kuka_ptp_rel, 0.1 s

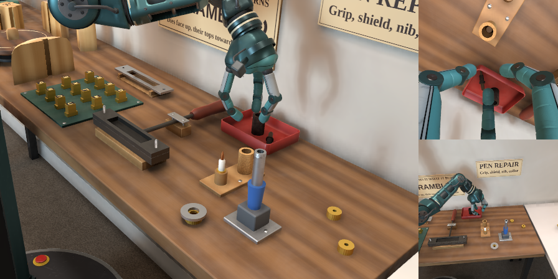R joints -18 15 90 -33 -74 -125, 526 83 111, 11 2 -99, -82 57 -8, 39, tips 0 -28 153, 24 14 153, -24 14 153. Torso joints 771. Base. Camera 622 -767 507, -18 86 -48, 97 23 5

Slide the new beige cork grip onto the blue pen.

PTP_REL {A1 2.04, A2 1.17, A3 -2.22, A4 -0.42, A5 -1.53, A6 1.50}
GRIP(39.0)
